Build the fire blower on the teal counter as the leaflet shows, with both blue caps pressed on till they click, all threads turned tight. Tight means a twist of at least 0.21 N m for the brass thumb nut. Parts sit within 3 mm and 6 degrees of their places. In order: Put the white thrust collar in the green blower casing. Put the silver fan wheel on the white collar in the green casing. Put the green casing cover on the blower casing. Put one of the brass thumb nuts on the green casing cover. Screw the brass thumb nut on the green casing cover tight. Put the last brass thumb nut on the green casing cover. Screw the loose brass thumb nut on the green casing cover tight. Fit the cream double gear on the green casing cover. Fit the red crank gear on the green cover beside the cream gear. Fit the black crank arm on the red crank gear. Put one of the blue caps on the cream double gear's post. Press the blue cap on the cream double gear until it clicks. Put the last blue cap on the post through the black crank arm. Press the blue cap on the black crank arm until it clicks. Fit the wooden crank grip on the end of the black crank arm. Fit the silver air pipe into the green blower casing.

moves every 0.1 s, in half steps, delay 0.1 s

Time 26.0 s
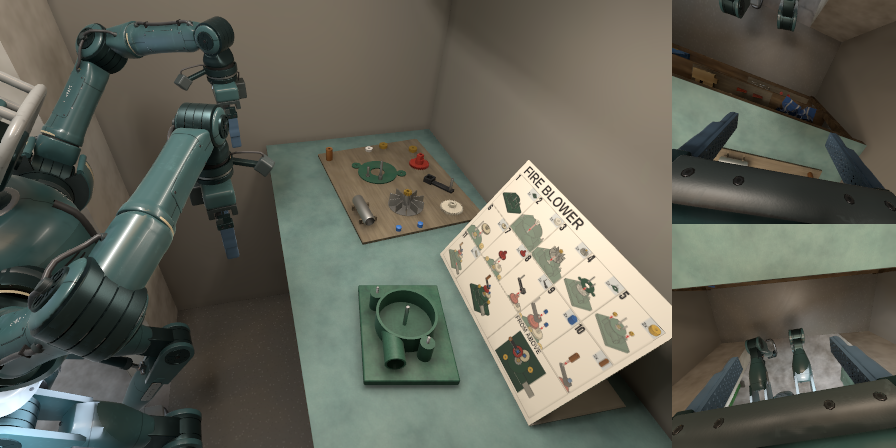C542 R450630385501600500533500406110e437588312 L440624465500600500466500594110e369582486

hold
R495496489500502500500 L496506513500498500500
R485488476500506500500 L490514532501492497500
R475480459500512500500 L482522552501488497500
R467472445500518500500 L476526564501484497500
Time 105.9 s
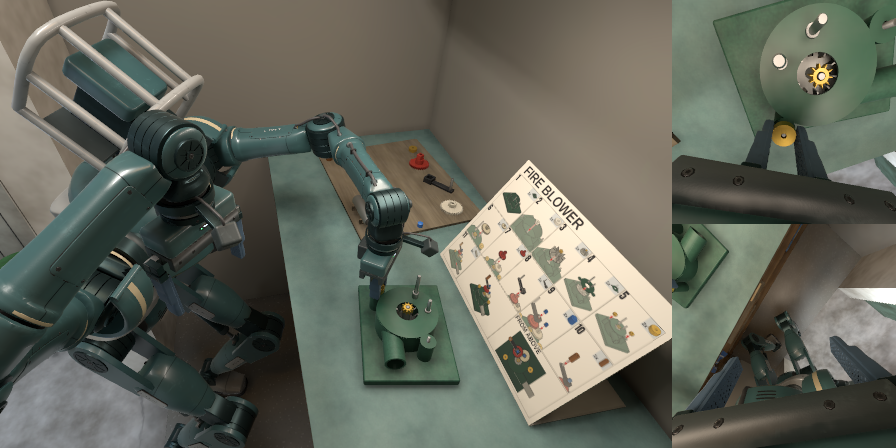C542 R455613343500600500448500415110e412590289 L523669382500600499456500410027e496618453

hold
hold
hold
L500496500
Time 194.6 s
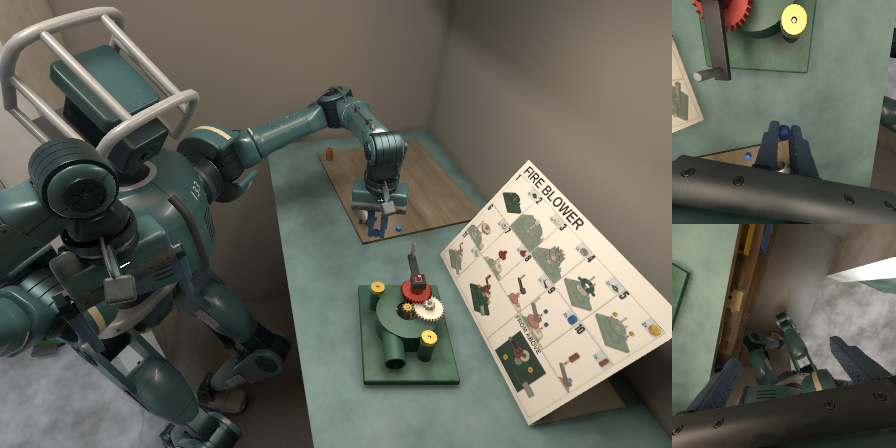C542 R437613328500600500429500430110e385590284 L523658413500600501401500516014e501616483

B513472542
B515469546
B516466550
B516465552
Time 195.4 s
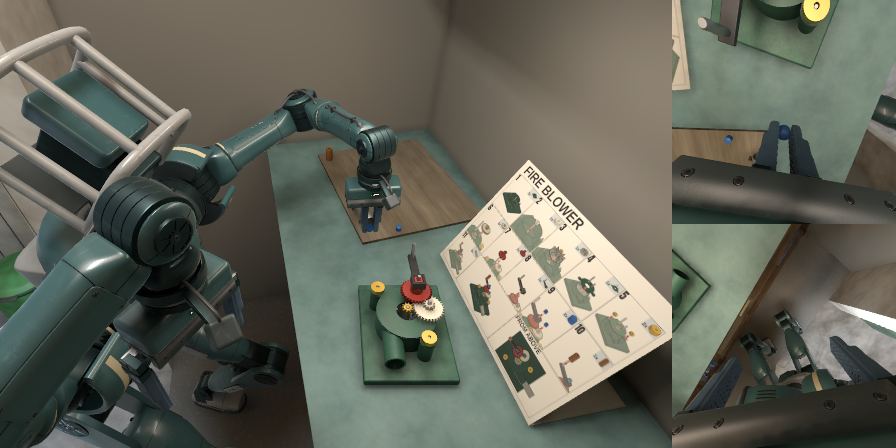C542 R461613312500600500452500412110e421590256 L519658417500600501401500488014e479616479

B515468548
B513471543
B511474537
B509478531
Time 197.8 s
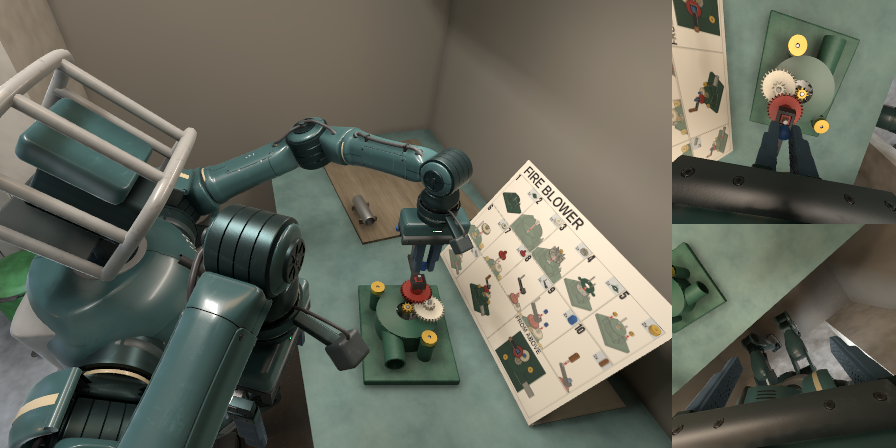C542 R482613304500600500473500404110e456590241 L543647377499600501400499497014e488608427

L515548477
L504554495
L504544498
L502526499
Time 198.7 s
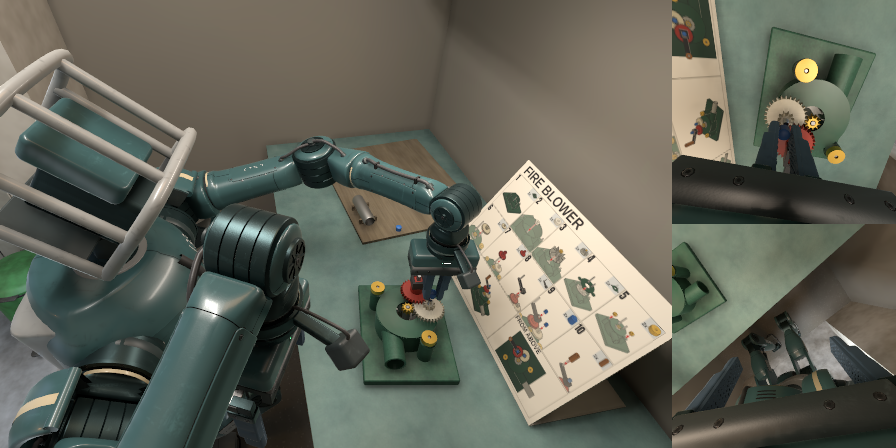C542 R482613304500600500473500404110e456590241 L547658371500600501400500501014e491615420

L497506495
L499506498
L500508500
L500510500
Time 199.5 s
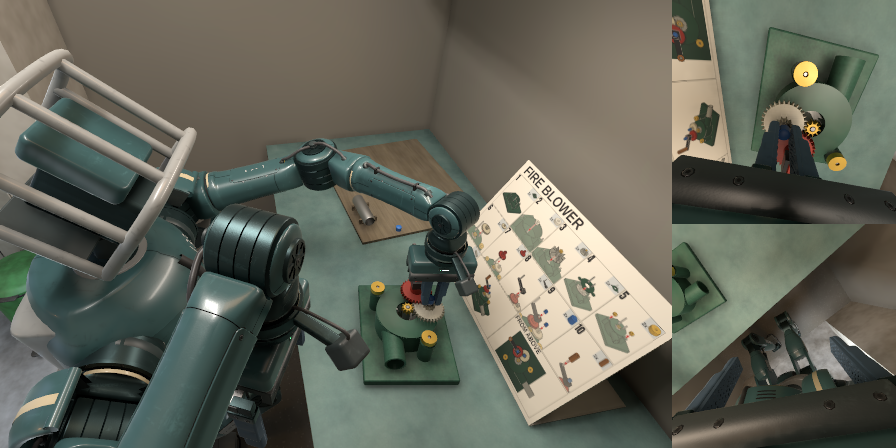C542 R482613304500600500473500404110e456590241 L546662370500600501400500501014e492616420

hold
hold
L500502500500500500510
L500502500500500500507
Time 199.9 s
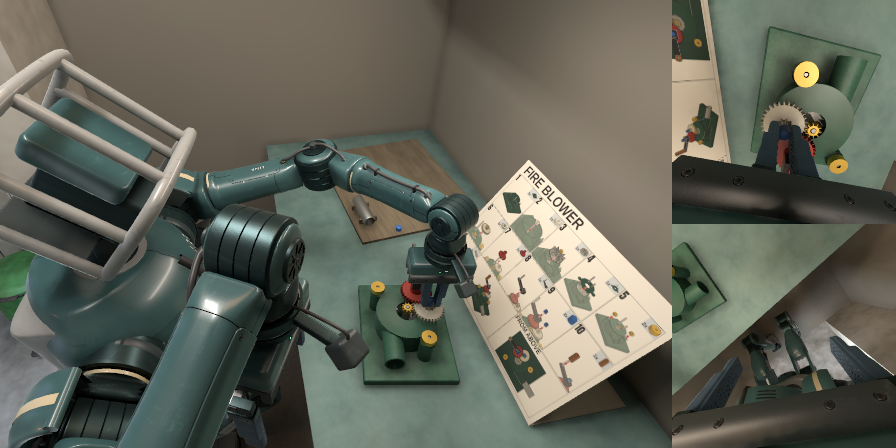C542 R482613304500600500473500404110e456590241 L546663370500600501400500501014e492617421

hold
hold
L501490502
L502476504e495482498
L501474502
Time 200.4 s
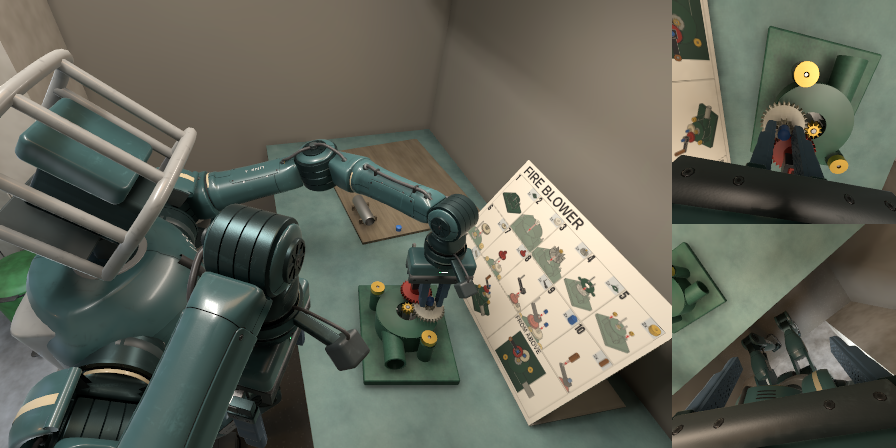C542 R482613304500600500473500404110e456590241 L546662370500600501400500501021e492617421

L500486500
hold
hold
L500498500500502500479
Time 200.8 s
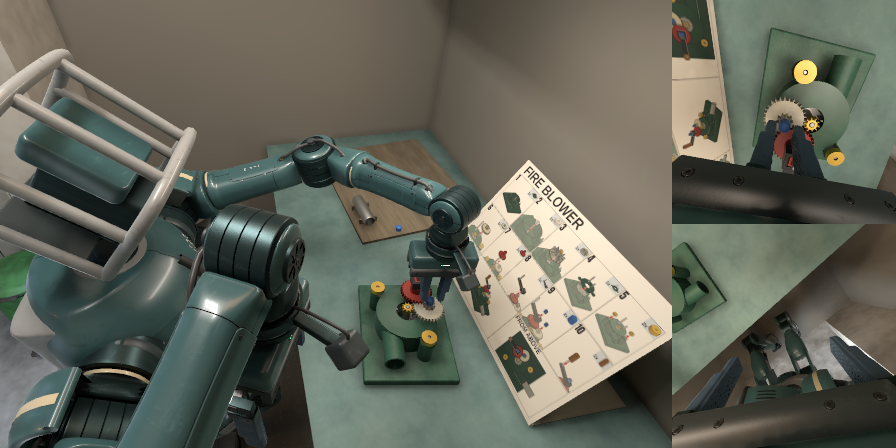C542 R482613304500600500473500404110e456590241 L546659371500600501400500501021e491614420

hold
L500500500
hold
hold
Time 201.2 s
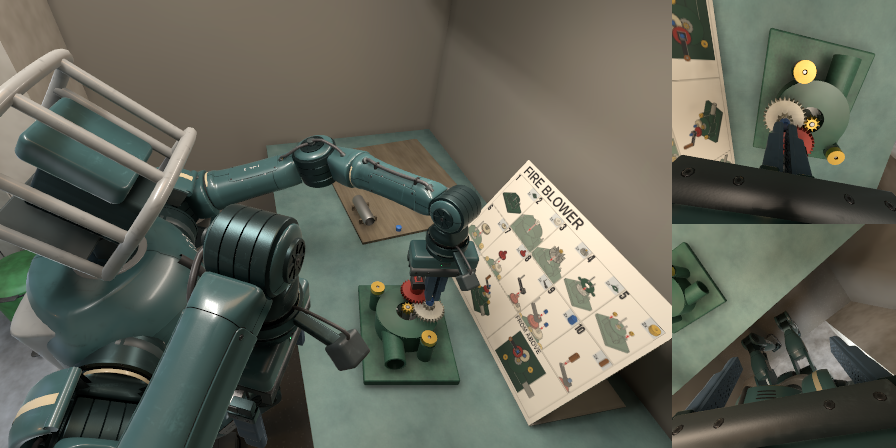C542 R482613304500600500473500404110e456590241 L546659371500600501400500502000e491614420

hold
L500504500
L500512500
L500518500
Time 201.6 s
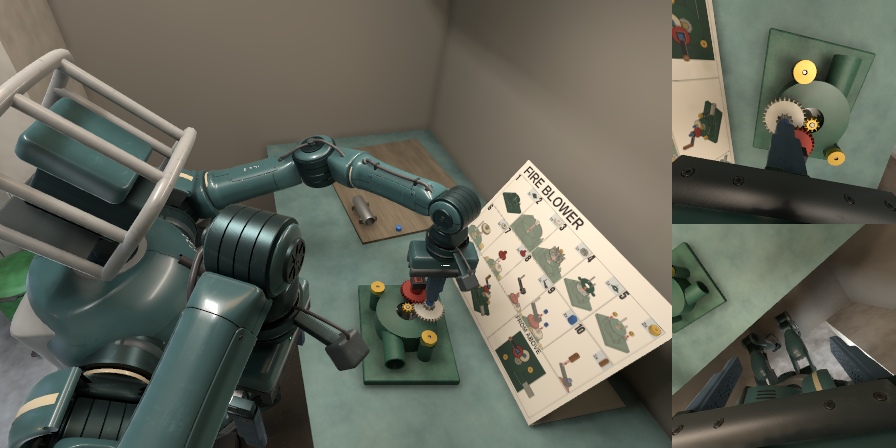C542 R482613304500600500473500404110e456590241 L546659371500600501400500502000e491614420

L500522500
L500528500
L500536500
L500536500
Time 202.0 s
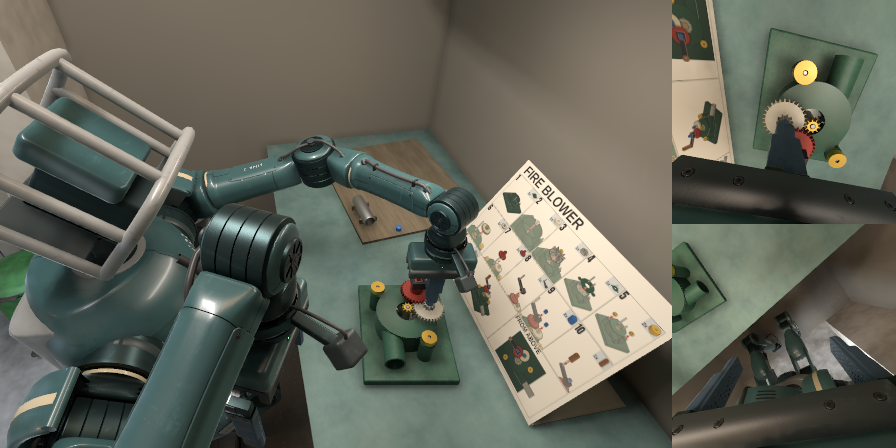C542 R482613304500600500473500404110e456590241 L546660371501600500400501502000e491615421

hold
L500532500
L498520501
L498510501
L500498500
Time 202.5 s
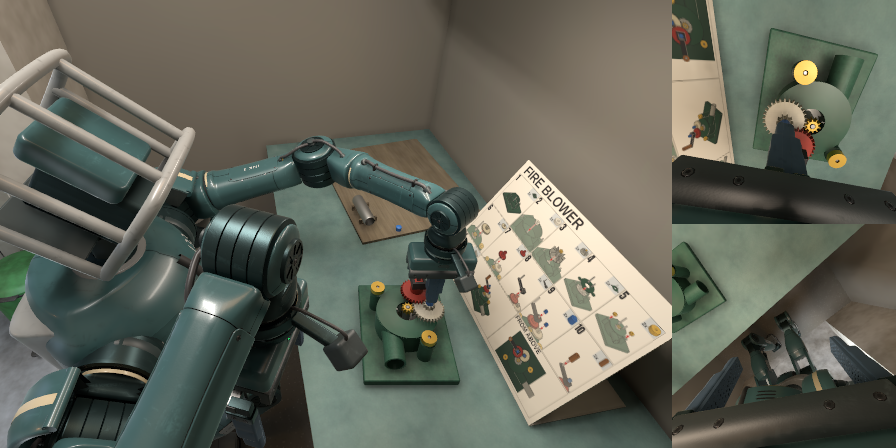C542 R482613304500600500473500404110e456590241 L546660371501600501400501502000e491615421

L500492500
hold
L498496501
hold
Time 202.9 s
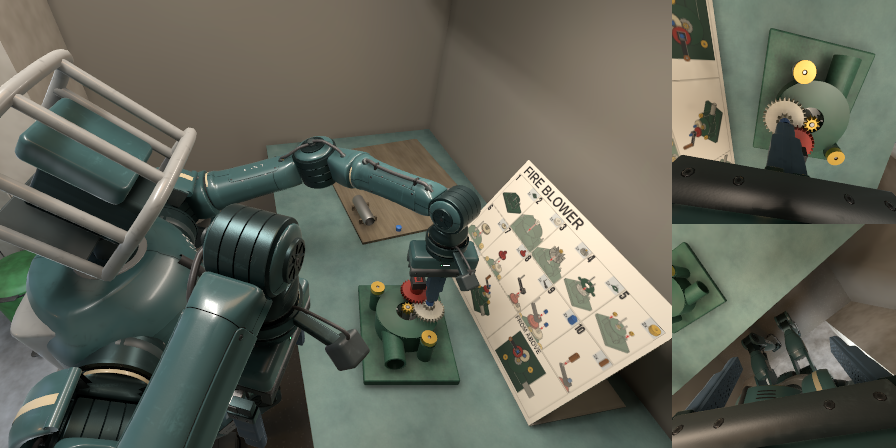C542 R482613304500600500473500404110e456590241 L546659371500600501400500502000e491615420

hold
L500500500500500500522
hold
hold
hold
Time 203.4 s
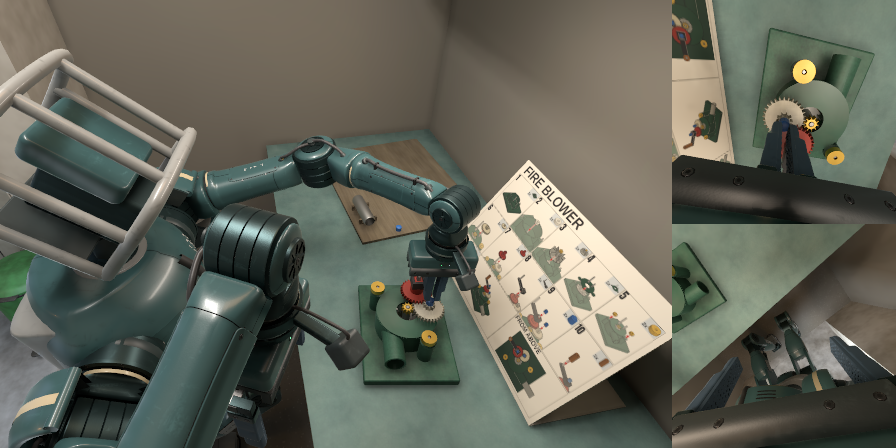C542 R482613304500600500473500404110e456590241 L546659371500600501400500502007e491615420

hold
hold
L500508500
L500524500
L500528500
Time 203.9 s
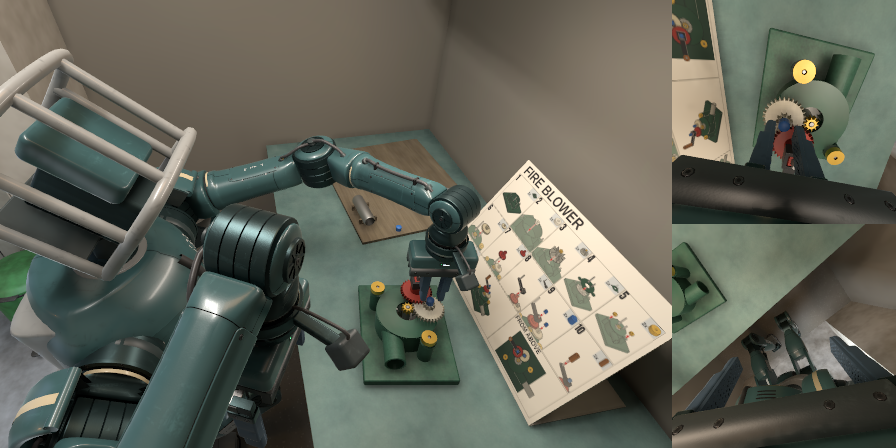C542 R482613304500600500473500404110e456590241 L546659371500600501400500502022e491615420

hold
hold
hold
hold
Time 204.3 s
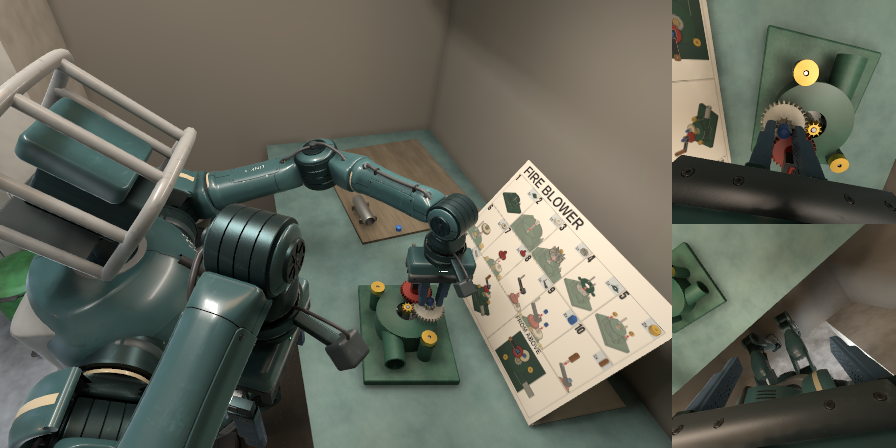C542 R482613304500600500473500404110e456590241 L546663371500600501400500502022e492617421

L501500502500498500478
hold
L500500500500500500500
hold
hold
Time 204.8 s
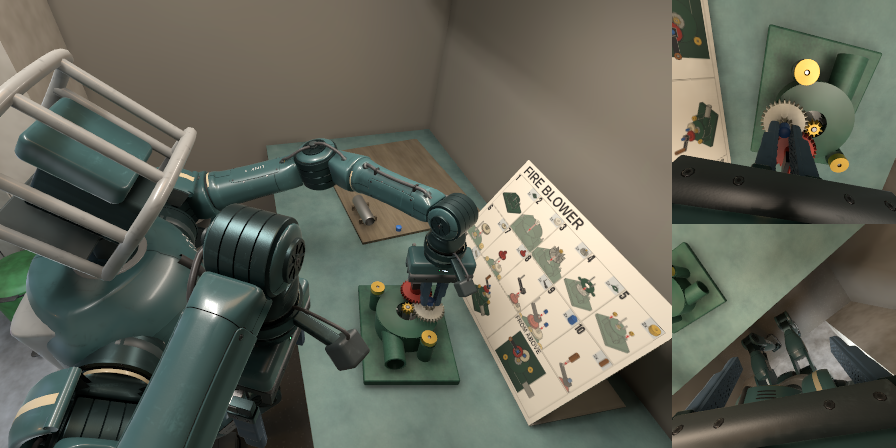C542 R482613304500600500473500404110e456590241 L546663371500600501400500501014e492617421

L500498500
L500496500
hold
hold
L502494499
L502492499
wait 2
L500492500499500498517
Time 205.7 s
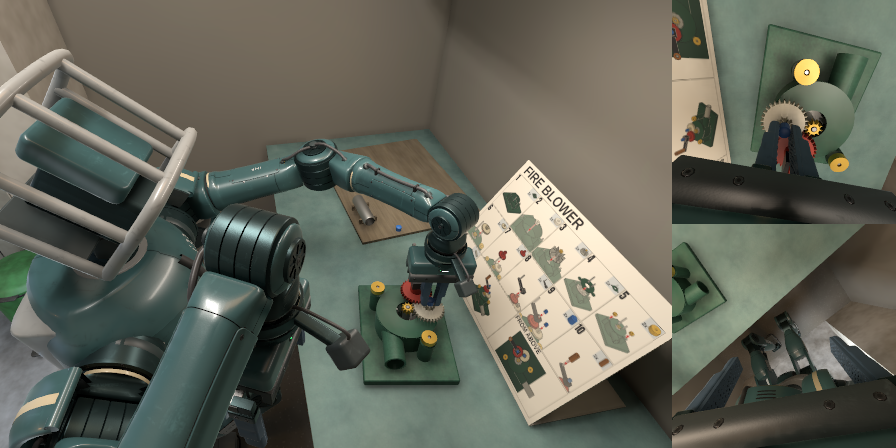C542 R482613304500600500473500404110e456590241 L546663371499600501400499501014e492617421

hold
L500496500
hold
L500490500
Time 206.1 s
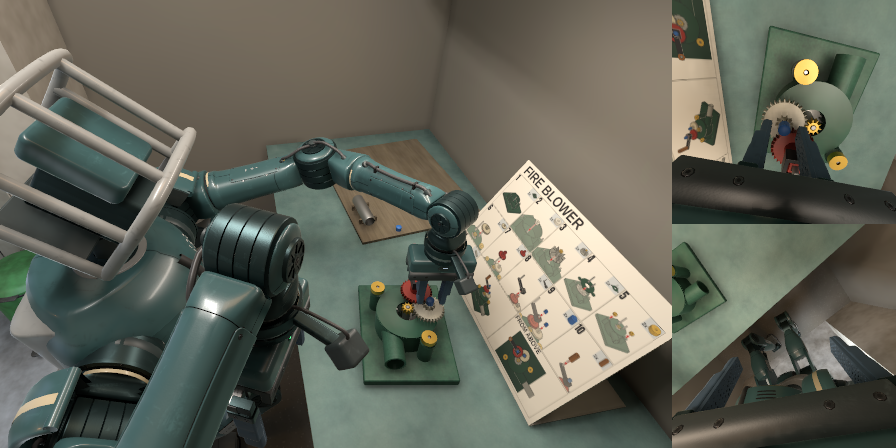C542 R482613304500600500473500404110e456590241 L546661371500600501400500501031e492616421

L500468500
L500446500e493470486
L501434502e491464482
L507442523500506500500e491472496
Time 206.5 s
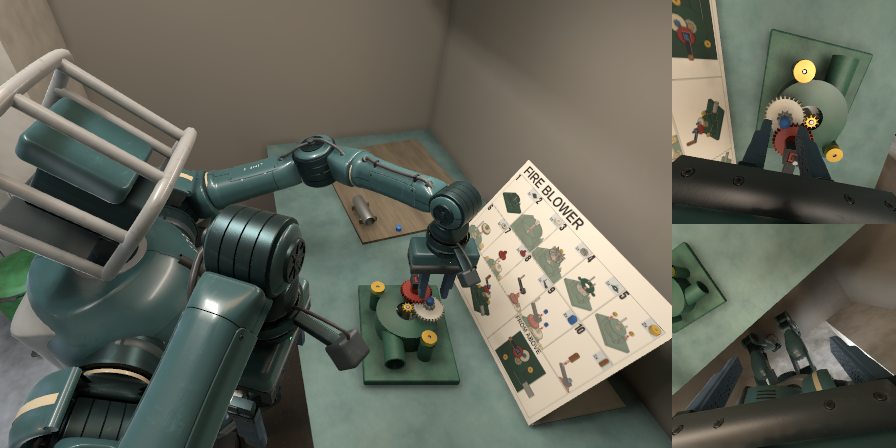C542 R482613304500600500473500404110e456590241 L546655371500600501400500501031e491613420

L519468560500512500500e495488521
L531500592500518500500e497506542
L537522607500520500500e497516551
L534536611500522500500e493524557
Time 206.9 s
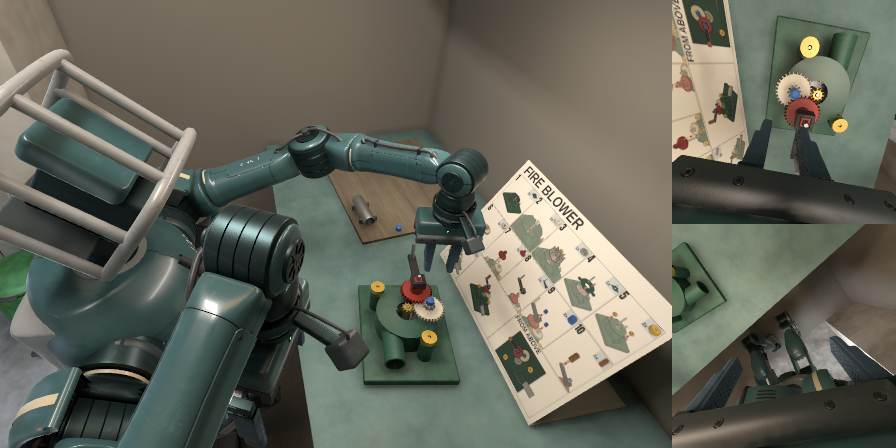C542 R482613304500600500473500404110e456590241 L549647379500600501400500507031e489610423

L527540614500522500500e493524560
L512538615500524500500e487520567
L498538615500524500500
L484538614500522500500
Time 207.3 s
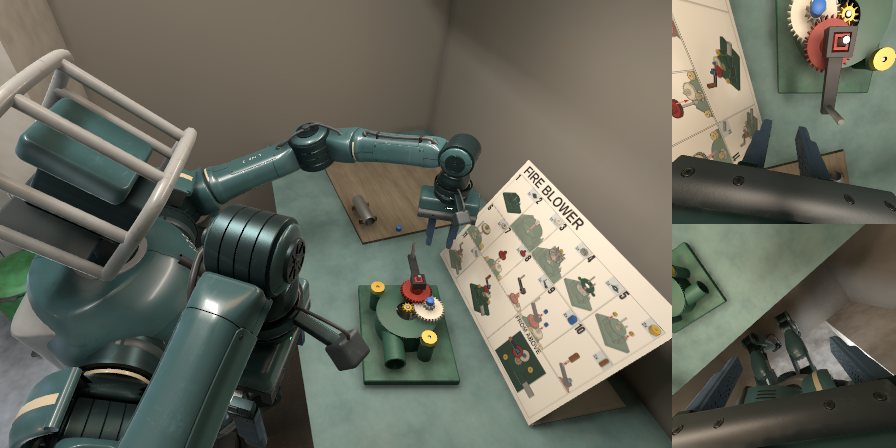C542 R482613304500600500473500404110e456590241 L555656406500600500403500526031e488615436

L472536613500522500500
L463536611500522500500
L458534607500520500500e444514583
L459536595500518500500
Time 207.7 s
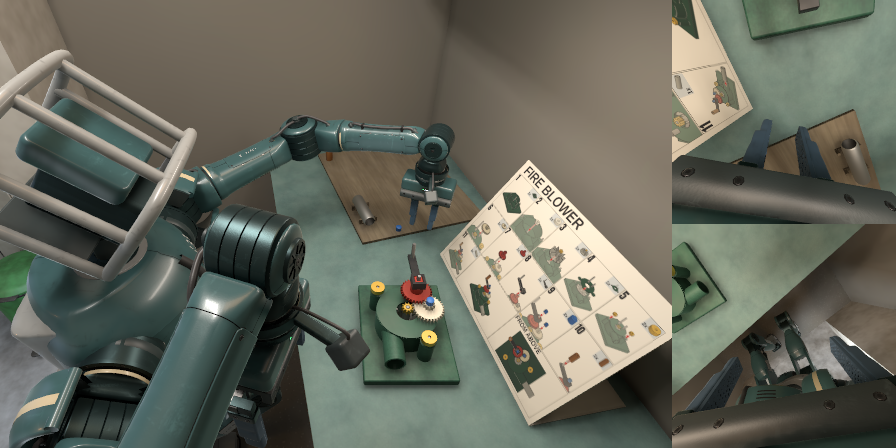C542 R482613304500600500473500404110e456590241 L551663427500600500408500539031e479620454

L465540576500516500500
L476544550500510500500
L491542522
L498532505
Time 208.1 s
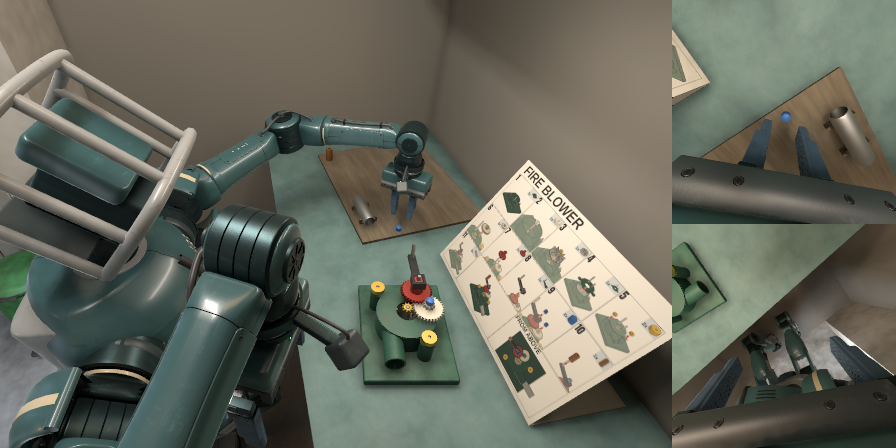C542 R482613304500600500473500404110e456590241 L542672447501600500414501551031e470624467

hold
hold
hold
hold
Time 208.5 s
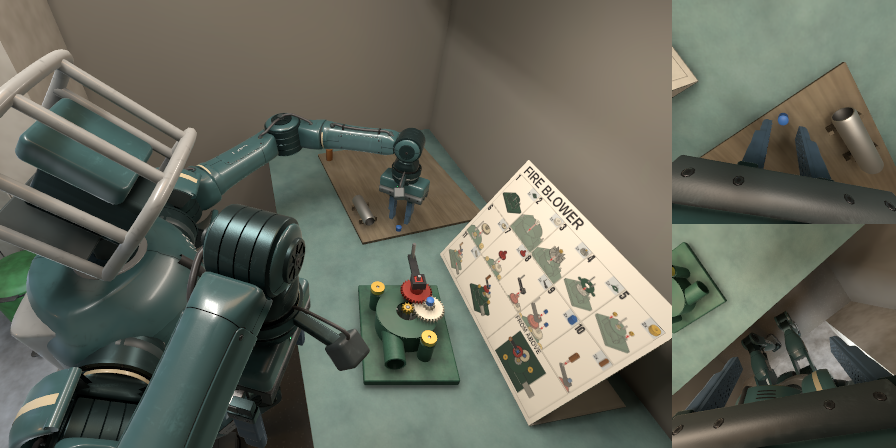C542 R482613304500600500473500404110e456590241 L542676447500600500414500551031e469626467

L501518497
L501534497
L501540497501500502500
L501534497
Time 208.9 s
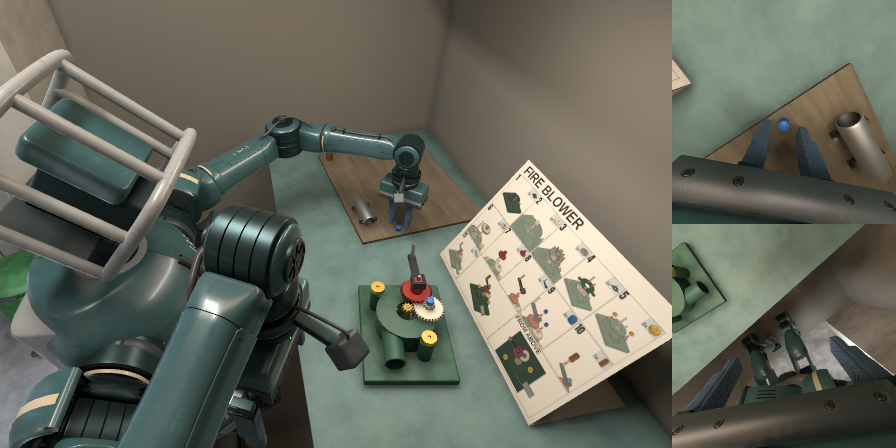C542 R482613304500600500473500404110e456590241 L542681447500600500414500551031e470627467

L501520497
L500506500
hold
hold
L500500500500500500469
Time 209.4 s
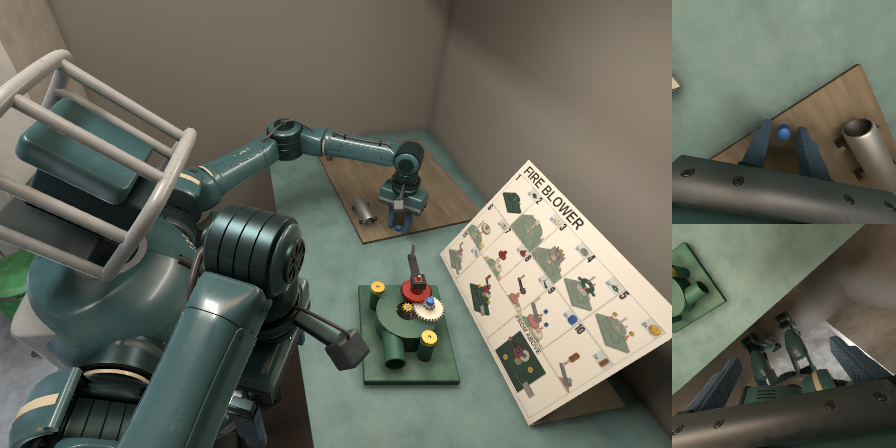C542 R482613304500600500473500404110e456590241 L542684447500600500414500551031e470629467

hold
hold
hold
hold
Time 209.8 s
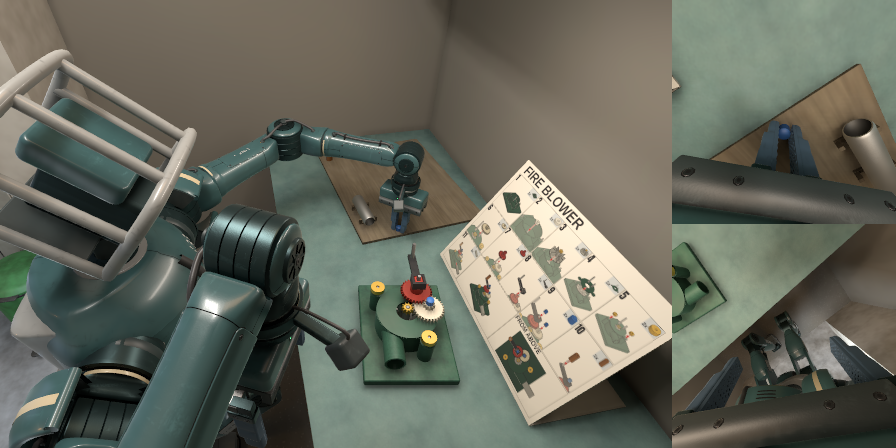C542 R482613304500600500473500404110e456590241 L542684447500600500414500551014e470629467

hold
L500492500
L499478498
L493468486500504500500
L478466466500508500500
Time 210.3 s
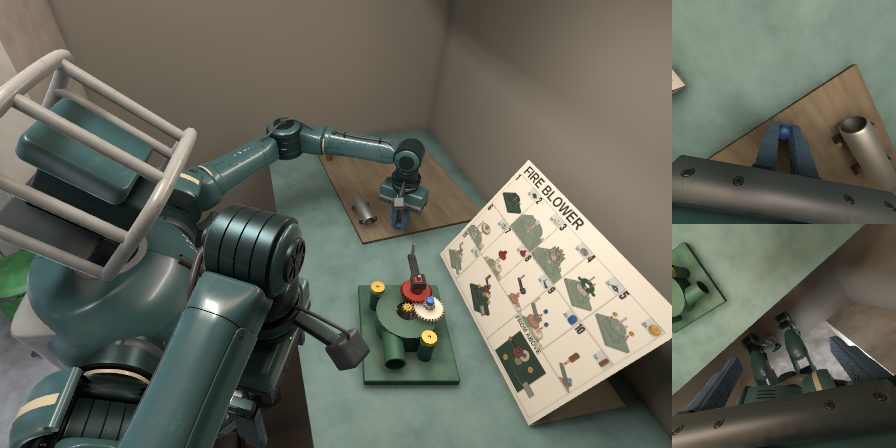C542 R482613304500600500473500404110e456590241 L542682447500600500414500551014e470629467

L466464443500512500500e491476505
L455458422500516500500
L453450407501520502500
L454446402499522503500
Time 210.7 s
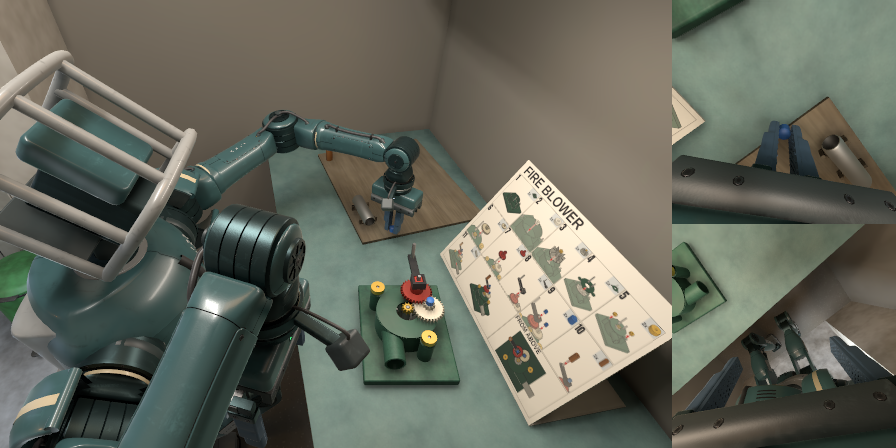C542 R482613304500600500473500404110e456591241 L534673433500600501420500560014e468624468

L465444397499524503500
L477444393500524500500
L493442394500524500500e539464444
L509444394500524500500e546462427
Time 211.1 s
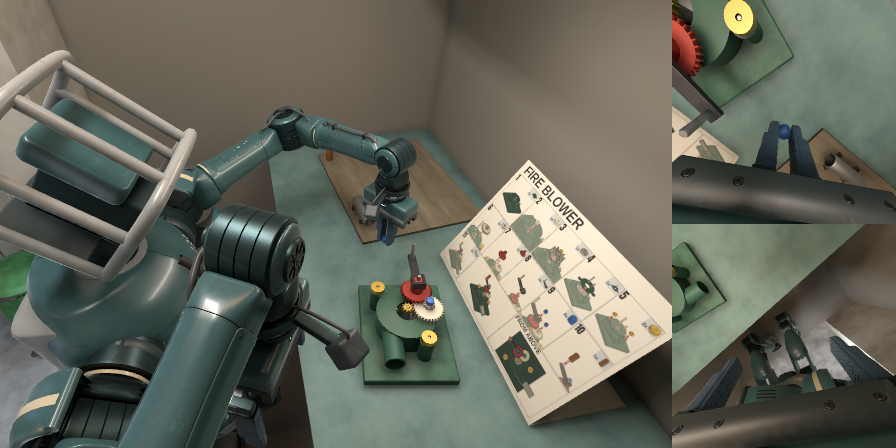C542 R482613304500600500473500404110e456590241 L528661411500600501431499573014e473619462

L529444395500524500500e550464409
L544448401500524500500e549470398
L548454410498520501500e542476398
L545468421500518500500e531482403
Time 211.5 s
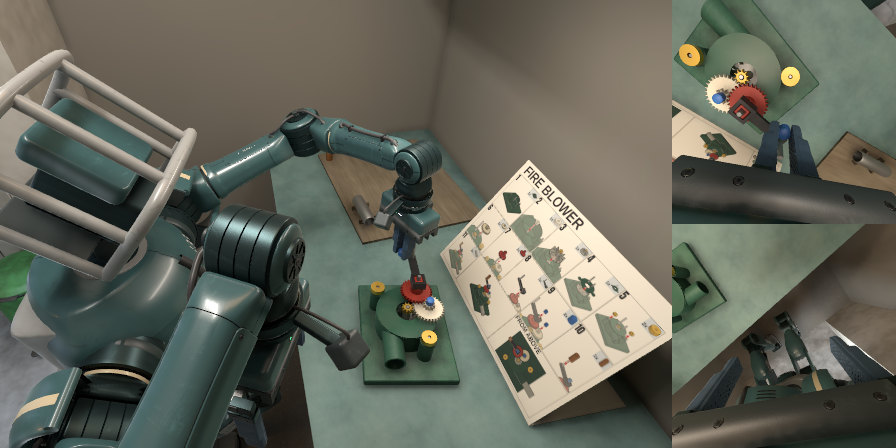C542 R482613304500600500473500404110e456590241 L535649389499600501445499584014e483611444

L533492442499512498500
L518518473499506498500
L506528495
hold
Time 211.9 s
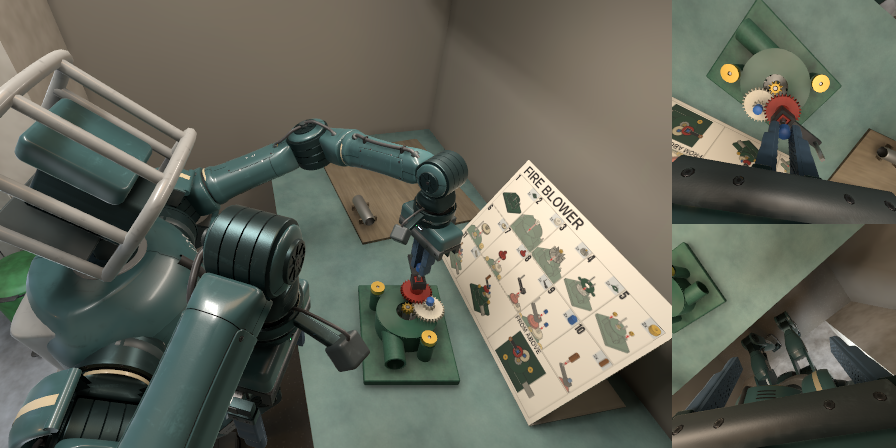C542 R482613304500600500473500404110e456590241 L541649379500600501452499587014e488610429

hold
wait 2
L501504502
L502508499501500497500
L502512499
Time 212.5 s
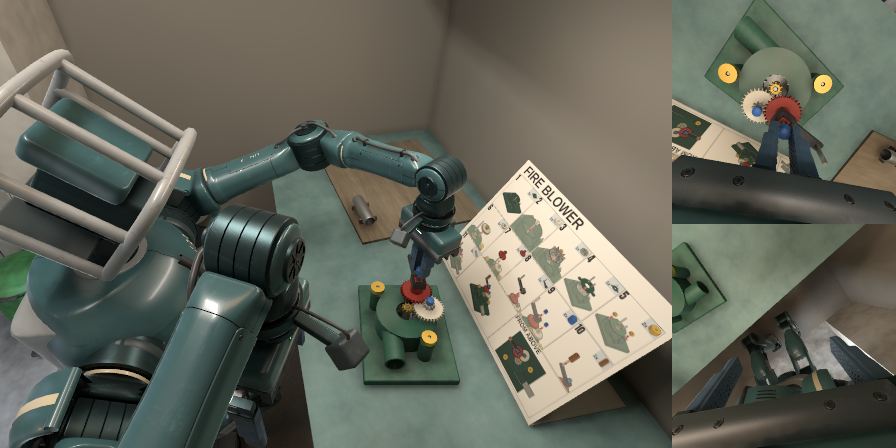C542 R482613304500600500473500404110e456590241 L541651379500600501451499587014e488611430

L500512500
L501514502
L500514500
L500510500
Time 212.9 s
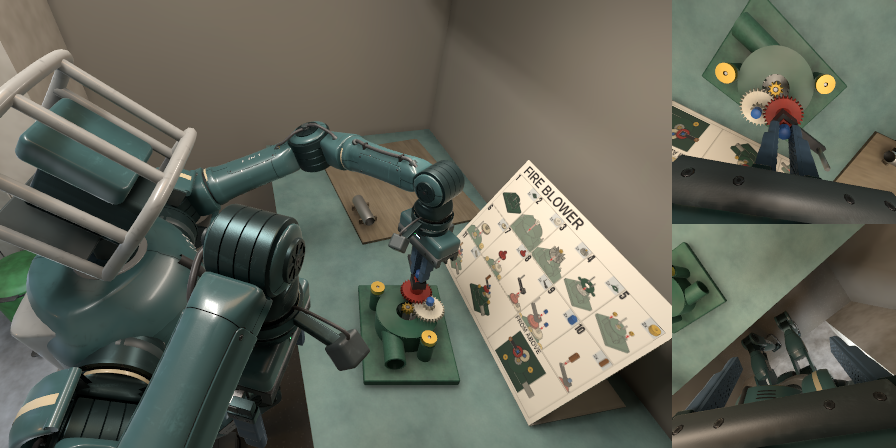C542 R482613304500600500473500404110e456590241 L541653379501600501451500587014e488612431

L500508500
hold
hold
hold
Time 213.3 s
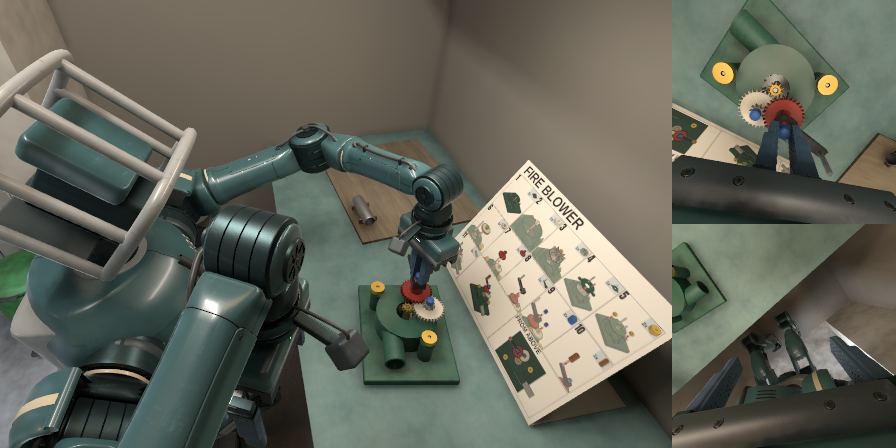C542 R482613304500600500473500404110e456590241 L541655379501600501451500587014e489613431

hold
L500502500500500500510
L500502500500500500507
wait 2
L500490500
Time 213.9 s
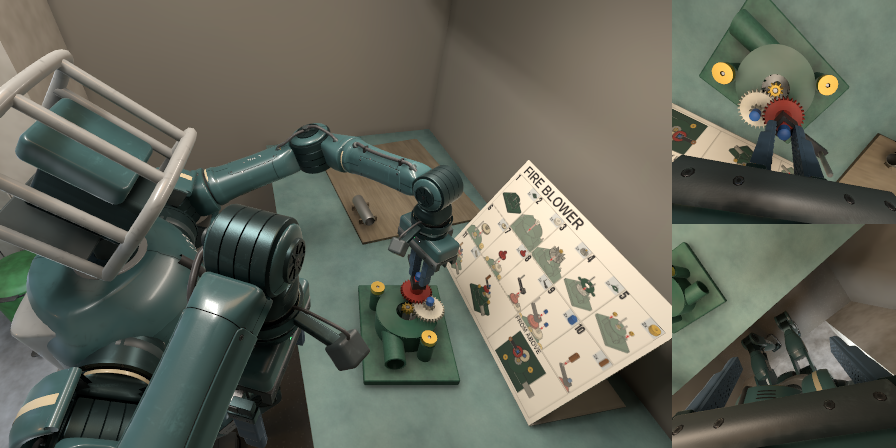C542 R482613304500600500473500404110e456590241 L541655379501600501451500587021e489613431

L500476500
L500474500
L500486500
hold
